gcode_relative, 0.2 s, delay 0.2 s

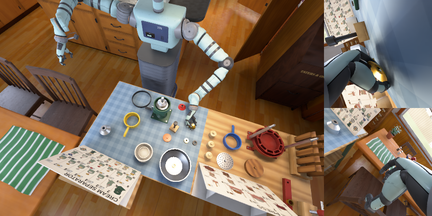R 502 -442 279, 0 0 -100, 100 0 0, 38, tips 13 5 96, 12 74 97, 5 37 62. L 537 444 11, 50 65 -58, -79 61 0, 23, tips 13 -16 104, 13 -66 106, 6 -37 56. Base. Camera 966 328 970, -45 -13 -88, -33 94 3

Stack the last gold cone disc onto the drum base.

T1 G91 G1 X0.0 Y0.0 Z0.0 A0.0 B0.0 C0.0 S37.7
T2 G91 G1 X-0.5 Y-0.3 Z10.5 A0.0 B0.0 C0.0 S15.3
